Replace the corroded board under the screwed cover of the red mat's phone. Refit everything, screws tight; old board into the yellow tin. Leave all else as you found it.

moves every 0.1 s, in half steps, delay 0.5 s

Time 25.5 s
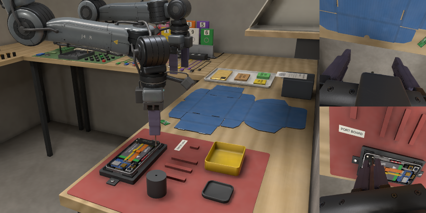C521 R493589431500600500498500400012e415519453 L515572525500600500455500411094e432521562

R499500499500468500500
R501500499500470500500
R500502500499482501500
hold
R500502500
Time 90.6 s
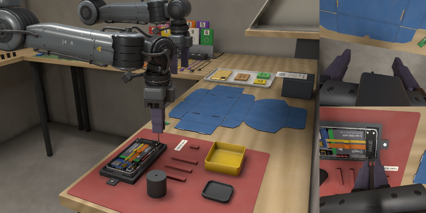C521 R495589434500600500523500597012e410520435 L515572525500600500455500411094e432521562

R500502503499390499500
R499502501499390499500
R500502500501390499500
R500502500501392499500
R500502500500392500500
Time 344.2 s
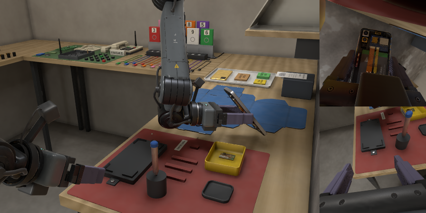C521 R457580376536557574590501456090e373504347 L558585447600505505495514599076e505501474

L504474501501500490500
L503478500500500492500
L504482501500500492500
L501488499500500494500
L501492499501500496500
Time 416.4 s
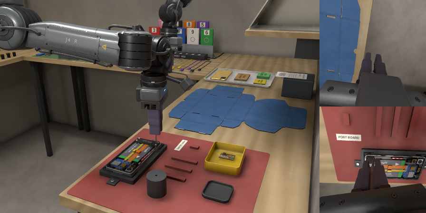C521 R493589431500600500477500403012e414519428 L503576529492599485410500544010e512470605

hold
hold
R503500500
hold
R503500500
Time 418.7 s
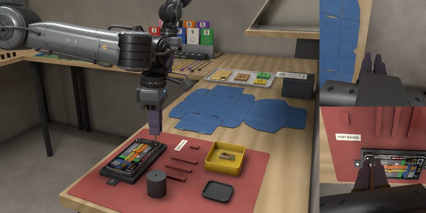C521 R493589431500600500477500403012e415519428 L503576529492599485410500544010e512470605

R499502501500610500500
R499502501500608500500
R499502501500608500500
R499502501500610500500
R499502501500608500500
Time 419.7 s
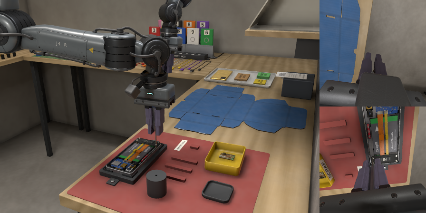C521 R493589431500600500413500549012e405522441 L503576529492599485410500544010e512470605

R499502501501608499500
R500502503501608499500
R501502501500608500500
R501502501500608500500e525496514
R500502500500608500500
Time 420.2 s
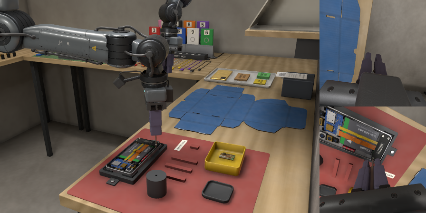C521 R493589431500600500498500600012e404522444 L503576529492599485410500544010e512470605

R500502500500606500500
R500502500500608500500
R500502500500608500500
R500502500500608500500e531490525
R500502500500608500500e518494516
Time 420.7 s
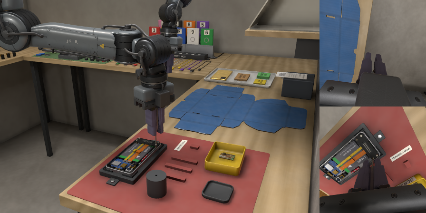C521 R493589431500600500586500551012e408522448 L503576529492599485410500544010e512470605

R500502500500608500500e506498506
R500502500500608500500e500500503
R500502500500608500500e500500503
R500502500500604500500e500500500
R500502500500586500500e500500500
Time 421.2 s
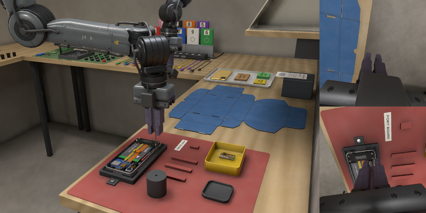C521 R493589431500600500587500451012e415520453 L503576529492599485410500544010e512470605

R500502500500564500500e501500501
R500502500500536500500
hold
hold
R500498500500492500500
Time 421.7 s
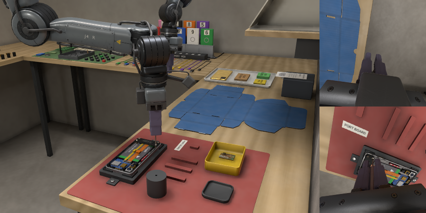C521 R493589431500600500502500400012e416520454 L503576529492599485410500544010e512470605

R500494500500482500500
R500492500500464500500
R501494499500444500500
R501498499500420500500
R500500500501400499500
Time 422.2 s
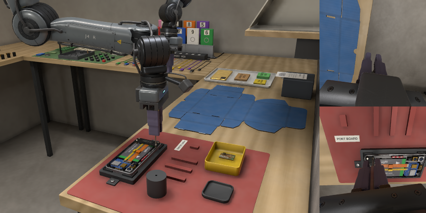C521 R493589431500600500471500404012e417520454 L503576529492599485410500544010e512470605

R499500501501394499500
R499500501500394500500
R500500500500394500500
R500500500500392500500
R500500500500394500500
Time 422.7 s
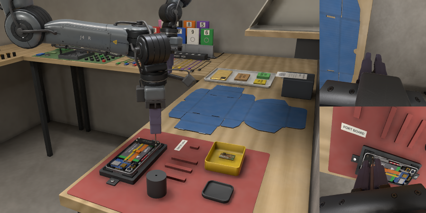C521 R493588431500600500505500400012e413521450 L503576529492599485410500544010e512470605

R500500500501394501500
R500500500501392501500
R500500500501392499500
R500500500501394499500
R500500500500394500500
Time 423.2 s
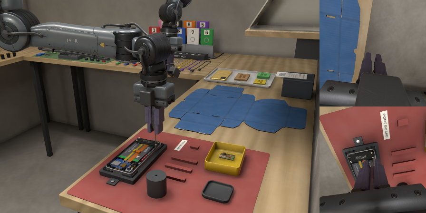C521 R493588431500600499593500463012e406522446 L503576529492598485410500544010e512470605

R500498500500394500500
R500498500500394500500
R500500500500392500500
R500500500500392500500
R499500499501394501500
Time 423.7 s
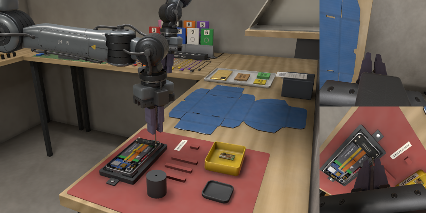C521 R493588431500600500579500561012e403522444 L503576529492599485410500544010e512470605

R500500500501394501500e523496480
R501500499500392500500
R500500497500392500500
R499500501500394500500
R501500501500394500500
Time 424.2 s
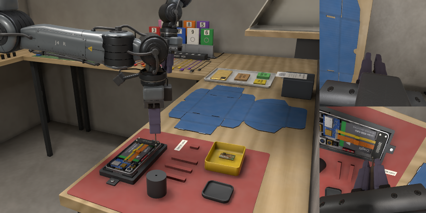C521 R493588431501600500488500599012e404522442 L503576529492599485410500544010e512470605

R501500499500392500500
R501500499501394501500e517496480
R500500500500394503500e506500500
R500500506500394500500e501502504
R500500500500392500500e499502499
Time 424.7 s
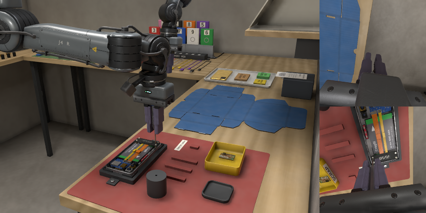C521 R493588431501600500408501540012e410521435 L503576529492599485410500544010e512470605

R500500497500396500500e497500500
R500498500500414500500e500498497
R499500501500436500500e500500497
R500500500500464500500
hold
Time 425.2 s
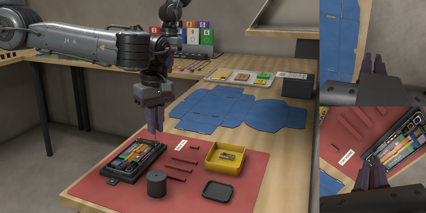C521 R493588431500600500419500442012e414519431 L503576529492599485410500544010e512470605

hold
hold
R500500500500500500500
hold
hold
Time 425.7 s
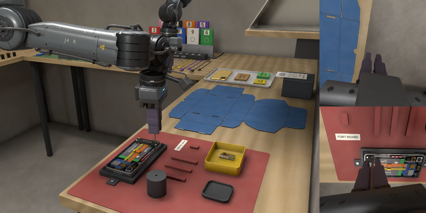C521 R493588431500600500476500403012e414519430 L503576529492598485410500544010e512470605

R501502499
R501504499
R503506500
R501506501
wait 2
R500502500500526500500
R500504500500554500500
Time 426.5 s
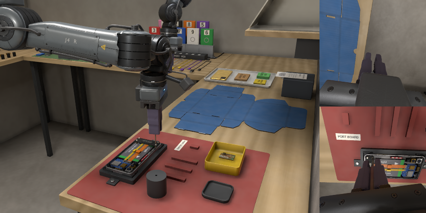C521 R493589431500600500477500403012e414519429 L503576529492599485410500544010e512470605

R499504501500580500500
R499504501500600500500
R497504500500608500500
R497504500500610500500
R499504501500610500500
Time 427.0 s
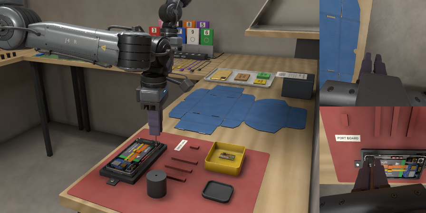C521 R493589431500600500469500405012e414519429 L503576529492599485410500544010e512470605

R499504501500610500500
R499504501501610499500
R499504501501610499500
R500504500500610500500
R500504500500610500500
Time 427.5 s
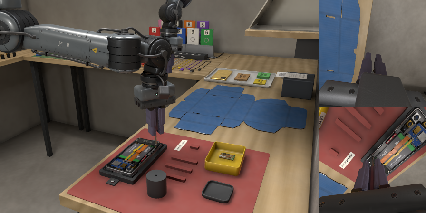C521 R493589431500600500406500466012e408521437 L503576529492599485410500544010e512470605

R500504500501610499500
R500504500501610499500
R500504500500612500500
R499504501500612500500
R499504501501610499500
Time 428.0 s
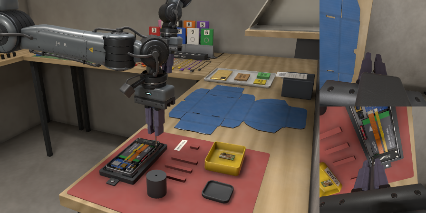C521 R493589431500600500424500565012e404522442 L503576529492599485410500544010e512470605

R500504500501610499500
R500504500500610500500
R500504500500610500500e526496517
R500504500500610500500
R500504500500612500500
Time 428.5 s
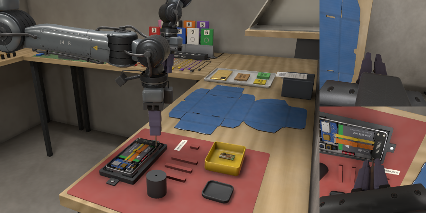C521 R493589431500600500518500598012e404522445 L503576529492599485410500544010e512470605

R500504500500610500500
R499504501500610500500
R499504501500610500500e526492528
R499504501500610500500e511496517
R497504500500610500500e504500507
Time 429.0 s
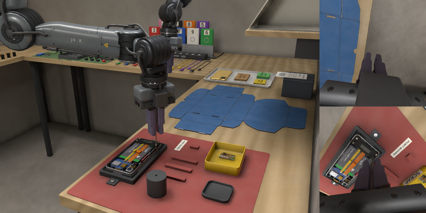C521 R493589431500600500594500533012e410522449 L503576529492599485410500544010e512470605

R497504500500610500500e501500504
R499504501500610500500e499500501
R499504501500608500500e499500501
R499504501500590500500e497500500
R499504501500566500500
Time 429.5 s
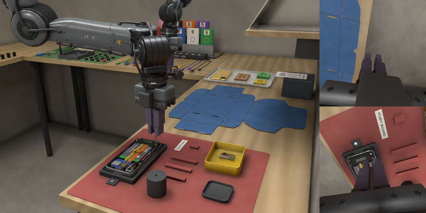C521 R493589431500600500576500435012e416520454 L503576529492599485410500544010e512470605

R497504500500536500500e504498504
hold
hold
hold
R499500501500494500500
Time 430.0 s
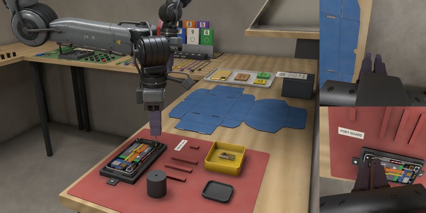C521 R493589431500600500488500401012e416520454 L503576529492599485410500544010e512470605

R499496501500484500500
R500494500500466500500
R501494499500446500500
R500498500500422500500
R500500500501402501500
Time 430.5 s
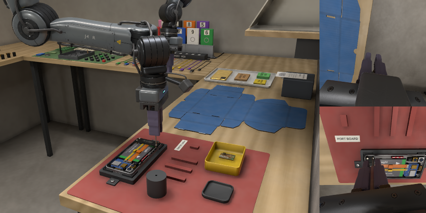C521 R493589431501600500472500404012e416520454 L503576529492599485410500544010e512470605

R500500500500394500500
R500500500500392500500
R500500500501394499500
R499500499501394499500
R499500501500392500500
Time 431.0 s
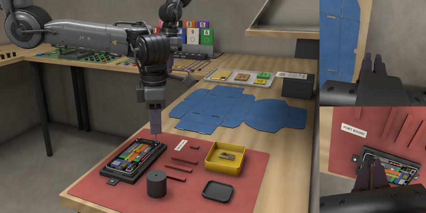C521 R493588431500600500506500400012e413521450 L503576529492599485410500544010e512470605

R500500500500394500500
R501498499500394500500
R500500500500392500500
R497500500501392501500
R500500500501394501500
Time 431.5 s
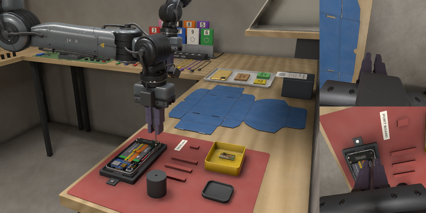C521 R493588431500600500593500462012e406522446 L503576529492599485410500544010e512470605

R501500499500394500500
R500500500500394500500
R500500500500392500500
R500500500500392500500
R500500500501394501500
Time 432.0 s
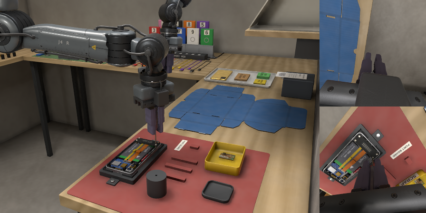C521 R493588431500600500579500561012e404522444 L503576529492599485410500544010e512470605

R500500500501394501500e521496482
R501500499500392500500
R501500499500392500500
R500500503501394501500
R501498501501394501500
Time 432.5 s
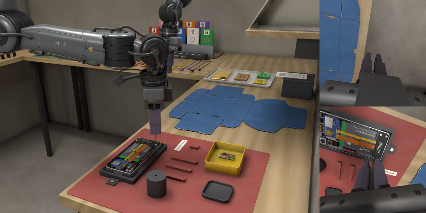C521 R493588431500600500498500600012e405522441 L503576529492599485410500544010e512470605

R501500499500394500500
R499500499500394500500e518490467
R497500500501394501500e508496489
R500500503501392501500e503500500
R501500501500392500500e500500500
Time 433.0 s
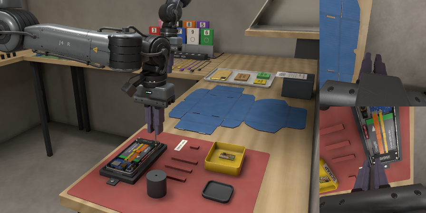C521 R493588431500600500408500540012e411521435 L503576529492599485410500544010e512470605

R500500500500396500500e499502501
R500500500500414500500e497502503
R501500501500436500500e496502504
R501500501500464500500
hold
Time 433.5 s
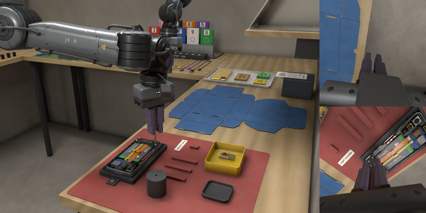C521 R493588431500600500419500441012e415519429 L503576529492599485410500544010e512470605

hold
hold
hold
hold
hold
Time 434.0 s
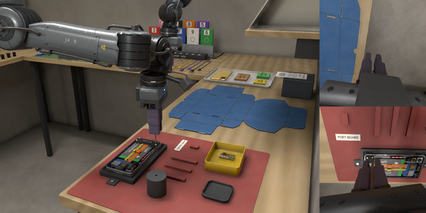C521 R493588431500600500475500403012e414519430 L503576529492599485410500544010e512470605

hold
R501502501
R501504501
R500504500
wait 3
R499500499
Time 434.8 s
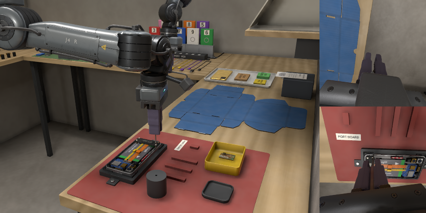C521 R493589431500600500477500403012e415519429 L503576529492599485410500544010e512470605

hold
hold
hold
R500502500
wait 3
R500502500500524500500
R501502499500554500500
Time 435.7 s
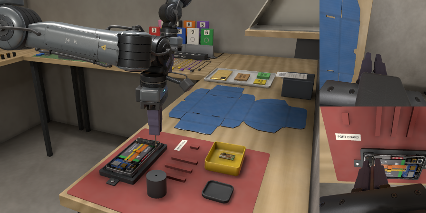C521 R493589431500600500477500403012e414519429 L503576529492599485410500544010e512470605

R500502500500580500500
R500502500500598500500
R499502501499606499500
R499502501499608499500
R499502501500608500500
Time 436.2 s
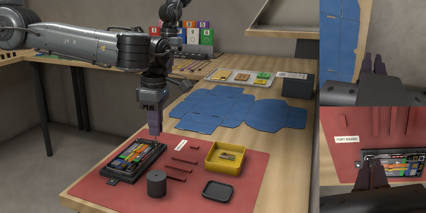C521 R493589431500600500469500405012e414519429 L503576529492599485410500544010e512470605

R499502501500608500500
R499502501500608500500
R500502500500606500500
R500502500500606500500
R499502501500608500500
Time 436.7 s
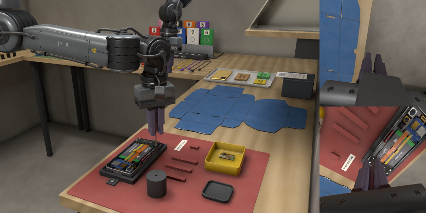C521 R493589431500600500403500476012e408521437 L503576529492599485410500544010e512470605

R499502501500608500500
R499502501500606500500
R499502501500606500500
R500502500500606500500
R500502500500608500500
